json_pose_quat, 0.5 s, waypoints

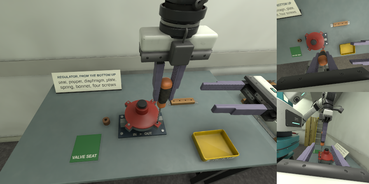R 374 -201 240, 0 100 0, 100 0 0, 71. L 374 -67 247, 0 1 -100, 8 -100 -1, 29. Base. Head 0 46. Camera 150 0 489, 70 0 -72, 0 -100 0
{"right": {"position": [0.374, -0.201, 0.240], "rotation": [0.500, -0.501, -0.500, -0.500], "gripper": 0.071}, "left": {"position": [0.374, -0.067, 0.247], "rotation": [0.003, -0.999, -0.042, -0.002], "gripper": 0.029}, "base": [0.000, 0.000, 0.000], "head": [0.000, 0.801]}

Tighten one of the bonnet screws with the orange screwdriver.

{"right": {"rotation": [0.500, -0.500, -0.500, -0.500]}, "left": {"position": [0.377, -0.067, 0.244], "rotation": [0.002, -0.853, 0.522, 0.000], "gripper": 0.000}, "head": [-0.003, 0.800]}
